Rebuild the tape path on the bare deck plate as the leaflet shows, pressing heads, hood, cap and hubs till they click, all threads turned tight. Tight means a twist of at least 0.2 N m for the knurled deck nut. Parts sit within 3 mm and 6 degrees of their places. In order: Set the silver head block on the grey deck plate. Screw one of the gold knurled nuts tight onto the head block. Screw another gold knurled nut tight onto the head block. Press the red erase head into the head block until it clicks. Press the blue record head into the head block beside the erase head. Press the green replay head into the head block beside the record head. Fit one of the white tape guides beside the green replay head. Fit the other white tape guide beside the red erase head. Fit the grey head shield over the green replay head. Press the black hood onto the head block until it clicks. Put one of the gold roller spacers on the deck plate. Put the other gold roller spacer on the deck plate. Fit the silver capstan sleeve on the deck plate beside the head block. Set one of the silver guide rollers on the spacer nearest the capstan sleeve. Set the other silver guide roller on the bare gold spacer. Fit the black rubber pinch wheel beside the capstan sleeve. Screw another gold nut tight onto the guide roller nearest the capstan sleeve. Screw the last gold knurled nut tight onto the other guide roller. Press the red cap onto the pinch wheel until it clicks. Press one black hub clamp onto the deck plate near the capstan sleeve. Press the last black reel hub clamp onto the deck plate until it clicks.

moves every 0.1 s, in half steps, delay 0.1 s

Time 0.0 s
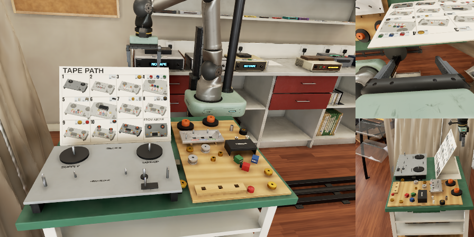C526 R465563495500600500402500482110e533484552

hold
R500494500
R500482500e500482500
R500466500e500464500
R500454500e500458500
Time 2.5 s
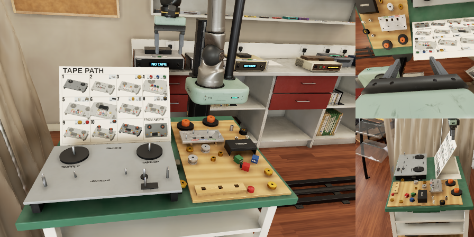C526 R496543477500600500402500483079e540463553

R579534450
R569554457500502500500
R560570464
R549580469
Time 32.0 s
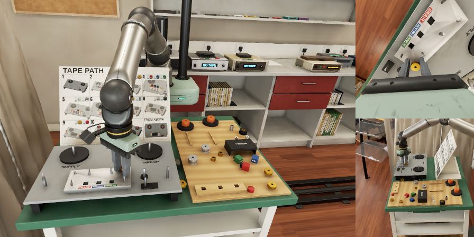C526 R464608383499600500420499560028e469514466

R525500541
R493498527
R467498493
R459498466
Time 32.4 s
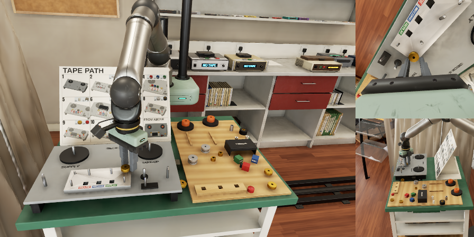C526 R467608389500600500419500559027e470508470

R476500459
R504502470
R520502498
R523500514
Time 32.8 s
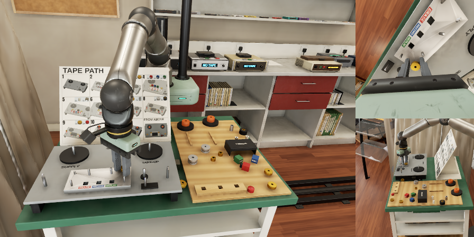C526 R464608383499600501420499560027e469515466

R521500515
hold
R510500499
hold
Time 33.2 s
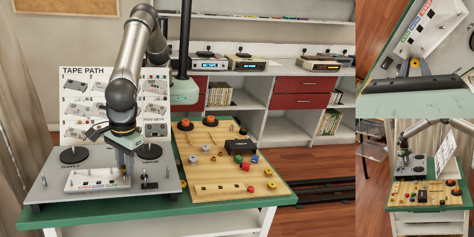C526 R466608385499600500420499560027e470512467

R513500500
R523500506
R529500514
R515498523
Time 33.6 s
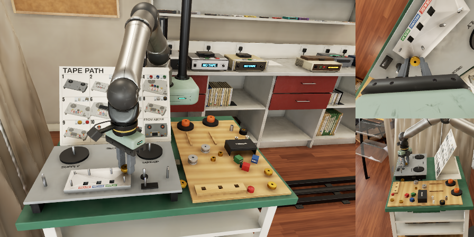C526 R466608386499600500420499560028e470511468

R492498521
R469500493
R460500464
R474500455
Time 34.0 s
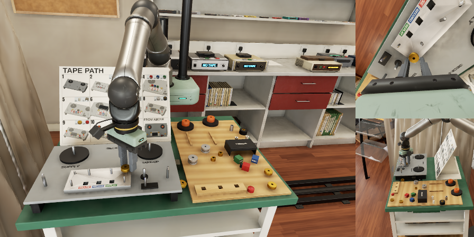C526 R466608387501600500419501558027e469509469

R504502470
R517502501
R516500525
R513500523
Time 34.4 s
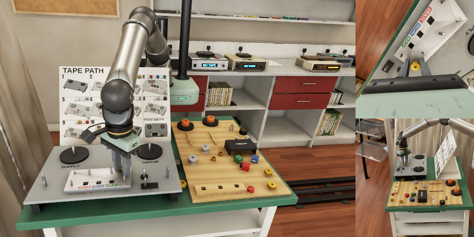C526 R464608384500600500420500560026e469514466

hold
hold
hold
R501500502500500500474
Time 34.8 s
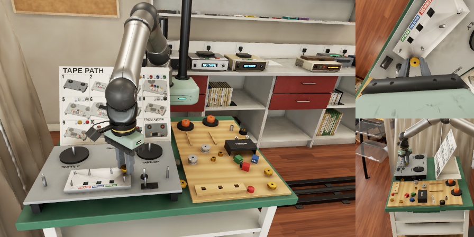C526 R466608386500600500420500559026e470511468

hold
R500500500
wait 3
R500500500500502500500
R500500500500512500500
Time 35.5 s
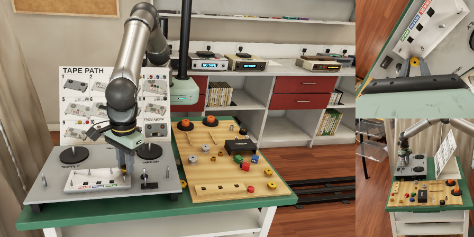C526 R466608386500600500420500560024e470511468

R500500500500526500500
R500500500500538500500
R500500500500542500500
R500500500500544500500
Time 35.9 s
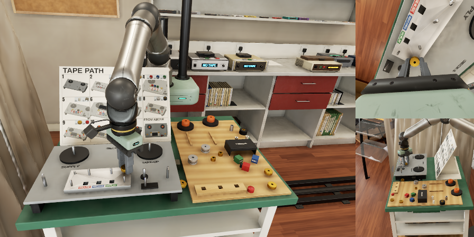C526 R466608386500600500436500577025e471511468

R500500500500544500500
R500500500500540500500
R500500500500530500500
R500500500500516500500
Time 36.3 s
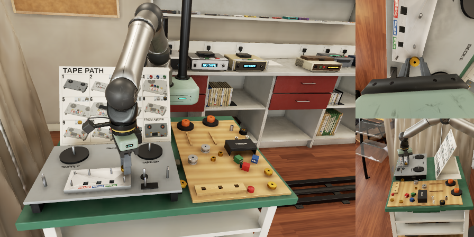C526 R466608386500600500459500591025e473511467

R498500501500506500500
hold
hold
R500500500500512500500
R500500500500524500500
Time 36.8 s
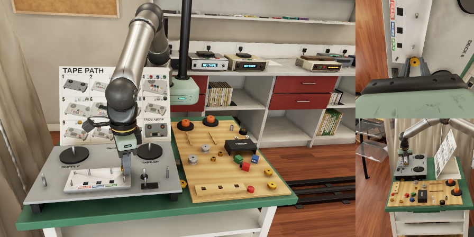C526 R466608386500600500464500593024e474511467

R500500500500532500500
R498500501500536500500
R500500500500532500500
R501500502500526500500
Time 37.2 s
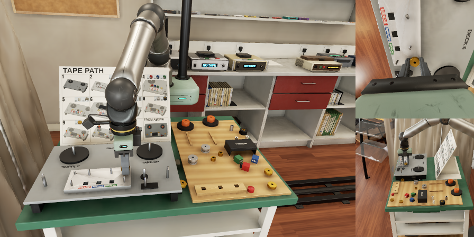C526 R466608385500600500486500599025e476512467

R501500502500516500500
hold
hold
R498500501500502500510
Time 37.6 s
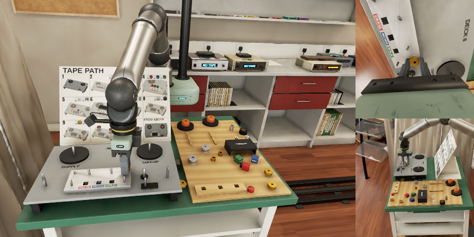C526 R466608386500600500495500600025e476512467

R498500501500502500507
hold
hold
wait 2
R500484500500500500507
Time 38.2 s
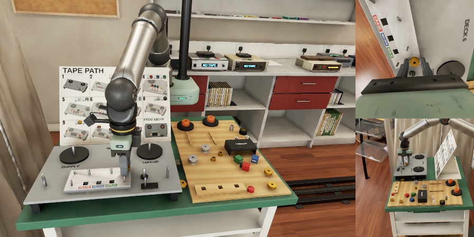C526 R466608386500600500497500600032e476512467

R502466501
R513452502
R529450506499502498500
R559460510499506498500
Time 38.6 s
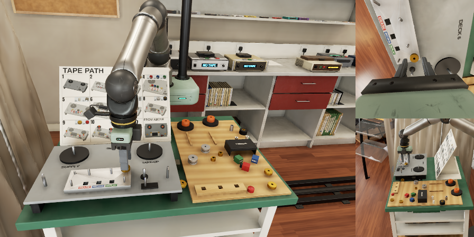C526 R467602386500600500497500600039e477508469

R587476514499508496500e532476518
R601486516501510496500e537478518
R599486519499510496500
R604490519499510496500
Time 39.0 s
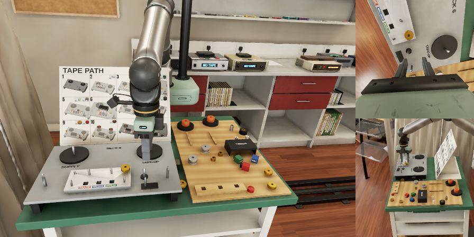C526 R484595389503600499503501600039e484503473

R603492517500510494500
R601494516500510494500
R601496518499510496500
R602498520499510496500
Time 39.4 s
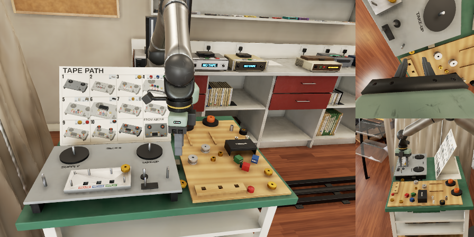C526 R507593393506600498511501599039e494500477

R601500518499510496500
R601502518498510494500
R601506518500510494500
R601512518501510496500
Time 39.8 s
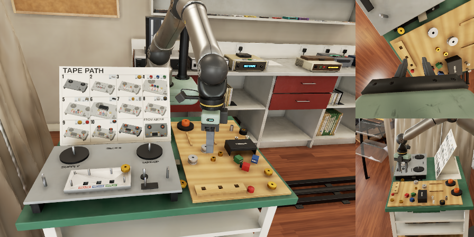C526 R530593397509600496518502598039e504500480

R601516516499510496500
R599522517498510494500
R595528518500510494500
R595534518501510496500
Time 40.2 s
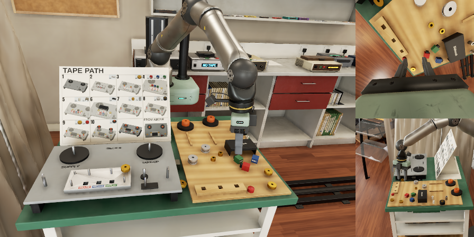C526 R552597401512599495526501596039e515504482

R592540516499508496500
R586548514499508496500
R572550510499506496500
R547546505499504496500
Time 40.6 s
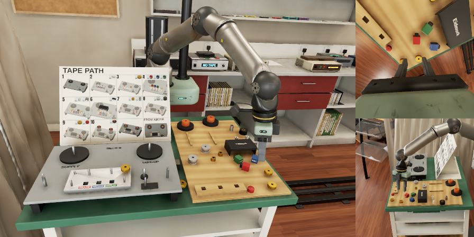C526 R573606405515599495533500594039e525513482

R523538501
R508522500
hold
hold
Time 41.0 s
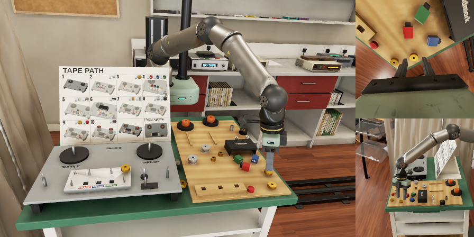C526 R580614405516599494535500594039e529520481

hold
R501514498
R503526495
R503532495
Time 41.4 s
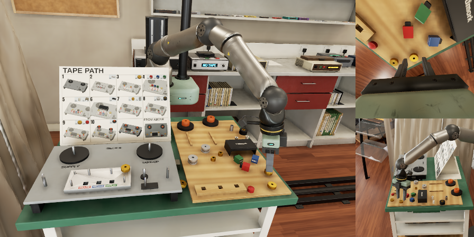C526 R580617405516598494535500594039e529522480

R503528497
R502516499
hold
hold
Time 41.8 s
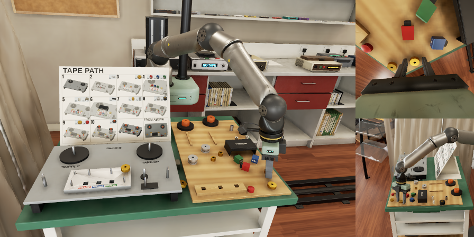C526 R580621405516598494535500594039e530525479

hold
R500500500500500500475
hold
hold
hold
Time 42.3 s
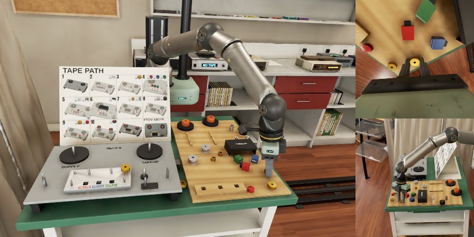C526 R580621405516598494535500594024e530525479

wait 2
R500484500
R500464500
R498450501
R491448498
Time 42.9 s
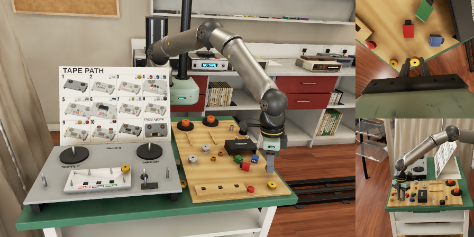C526 R580615405516598494535500594024e529522480

R463448494500502500500
R434452488500504500500
R414458486502506499500
R406466484502506501500e447456497
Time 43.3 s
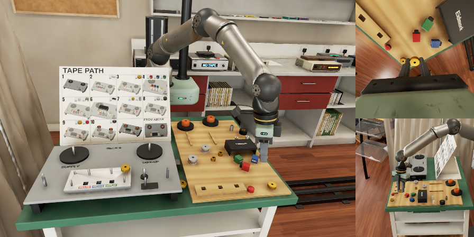C526 R567603402516598493538500593024e522510482

R399470484501506502500
R397472484500506500500
R399476484500506500500
R397480483501506502500
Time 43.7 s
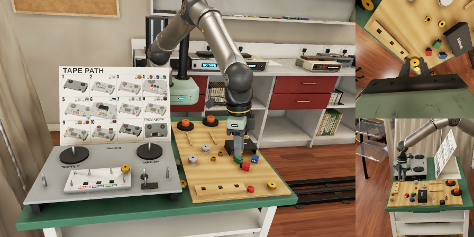C526 R548598399516598493541500591024e513503481

R397486483501506502500
R397488482500506500500
R397492483500508500500
R397494482500508500500
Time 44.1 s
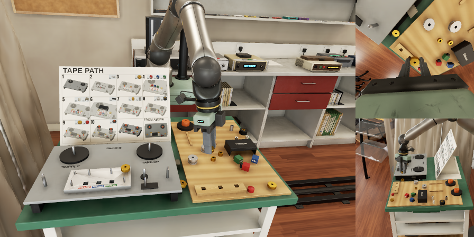C526 R521594395515599492547500588024e500498480

R397498484500506500500
R395498483500506500500
R395498483500506500500
R397500483500506500500
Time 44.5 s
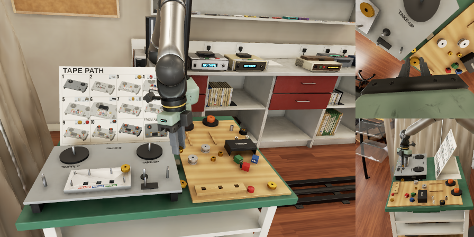C526 R501594392515598491550500586024e492497479

R397502483501506502500
R395504483501506502500
R395506485500506500500
R397506484500506500500
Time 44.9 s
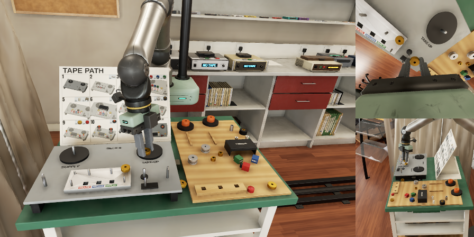C526 R475595387514599491555500584024e479500475

R397506483500506500500
R397508483500508500500
R395510483500508500500
R397512483498506501500
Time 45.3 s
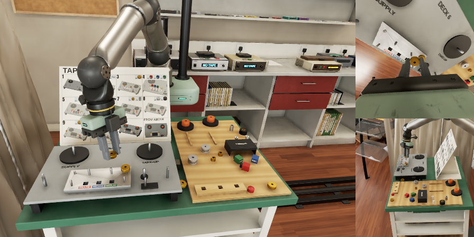C526 R454596384514599491559500581024e470505471

R402516485498506501500
R411520487500506500500
R441528490
R471532494
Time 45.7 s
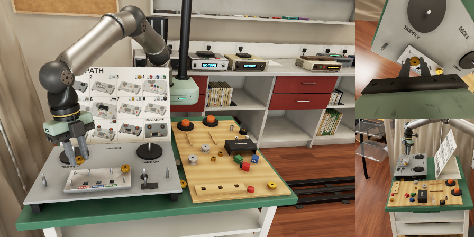C526 R433600381513599490562500578024e459514468

R491520497498500501500
hold
hold
hold
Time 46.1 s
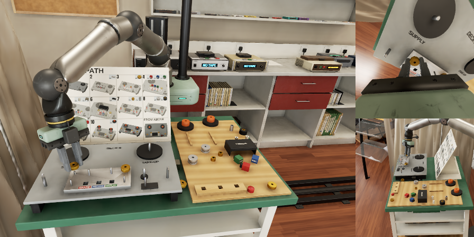C526 R431604380513599489562500578024e456518466

hold
R501504498
R503508495
R503510497
R502510499
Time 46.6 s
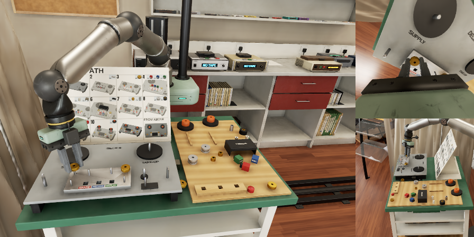C526 R432605380513599489562500578024e456519466

R500510500
R500512500
R499500498
hold
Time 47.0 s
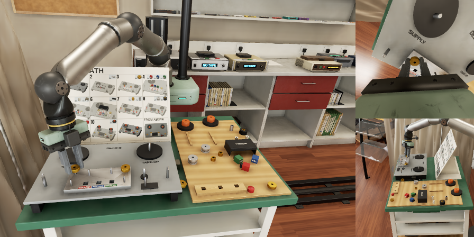C526 R432606380513598489562500578024e456520466

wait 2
R500500500
hold
R500500500500502500500
R500500500500514500500
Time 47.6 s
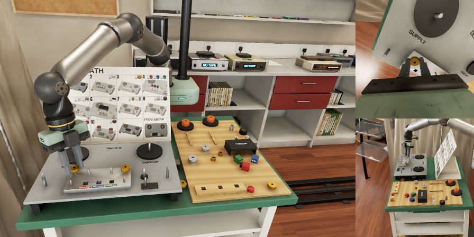C526 R432606379513599489562500578024e456520466

R498502501500528500500
R498502501500540500500
R498500501500548500500
R500500500500552500500
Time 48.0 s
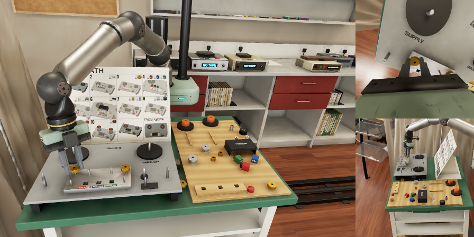C526 R431606379511599487577500564024e458518466

R500500500500552500500
R500500500500546500500
R498500501500540500500
R500496500500524500500
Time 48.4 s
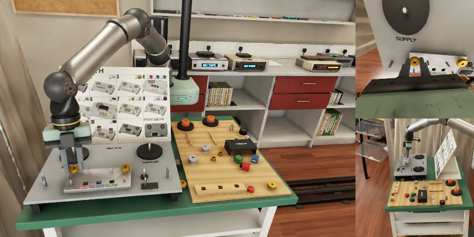C526 R431606379505598483595500531024e463516466

R500490500501508502500
R500490500
hold
hold
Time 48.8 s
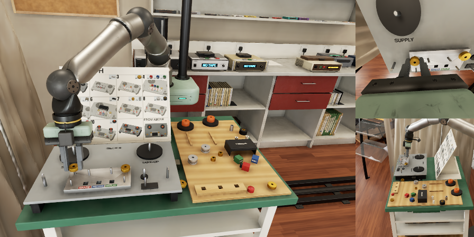C526 R431605379503599483598501520024e465515466

hold
R501504502
R500506500
R502506499
R500508500
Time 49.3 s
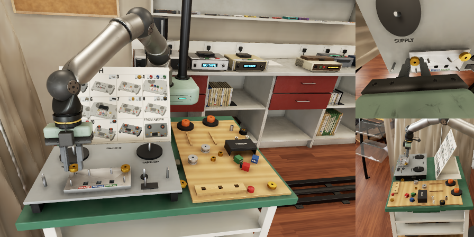C526 R431605379503599483598501520024e465515466

R500508500
R500508500
R500506500
R501506502
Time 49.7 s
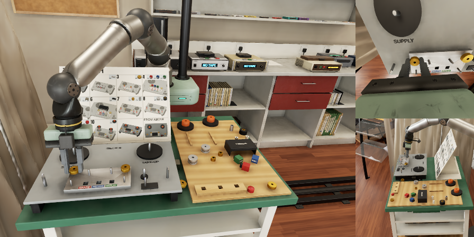C526 R431607379503599483598500520024e465516466

R501508502
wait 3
R500508500
hold
R499508502
R499508504
R501508504
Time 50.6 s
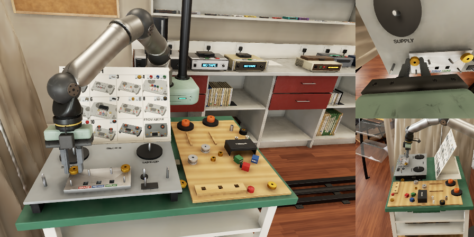C526 R431607379503598483598500520024e465516466

R503508503
R503508503502500499500
hold
R504508501
hold
R504508499
R501510498
R501508498
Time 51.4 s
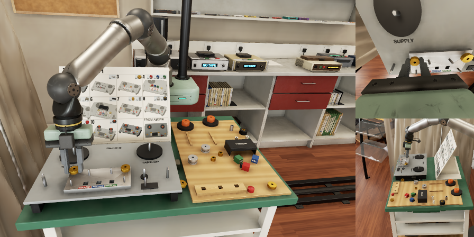C526 R431607379503598483598500520024e465516466

hold
R499508498
R499508496
R498508499
hold
R496508501
hold
R497508503
R497508505
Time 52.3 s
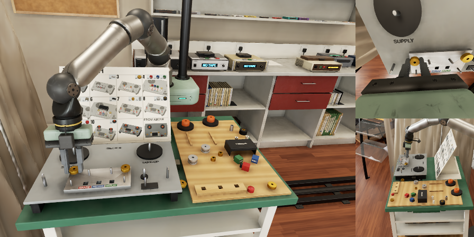C526 R431607379503599483598500520024e465516466

R498508507
hold
R500508508
R502508508
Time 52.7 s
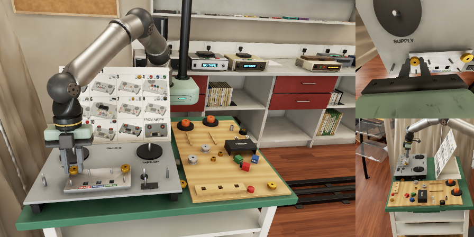C526 R431607379503598482598500520024e465516466

hold
R502510508
R503510503
R502510501
R501510498
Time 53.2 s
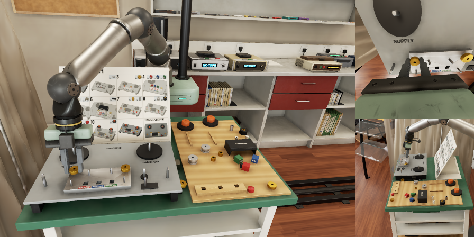C526 R431607379503598482598500520024e465516466

R501508496
R499508496
hold
R499508498
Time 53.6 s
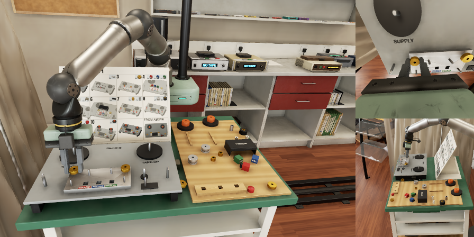C526 R431607379503599483598500520024e465517465

hold
R501508496
R500508494
R500508492
hold
R499502498500500500500
